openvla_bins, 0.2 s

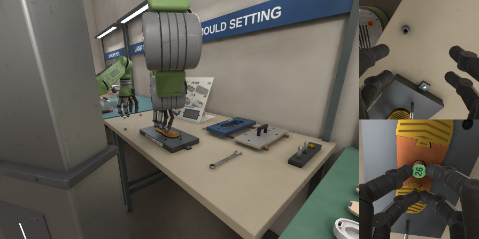R -76 37 831, 4 96 29, -64 25 -72, 13, tips 18 -14 147, 18 15 147, -18 6 146, -18 -6 146. L -281 -40 949, 4 96 29, 28 -29 92, 70, tips 18 43 147, 18 -43 147, -18 -43 147, -18 43 147. Base. Camera 325, -3 -96 -29

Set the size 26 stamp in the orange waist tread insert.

128 129 128 128 128 128 0 128 128 128 128 128 128 128 128 128 128 128 128 128 128 128 128 128 128 142 128 128 128 128 128 128 128 128 128 128 128 128 128 128 128
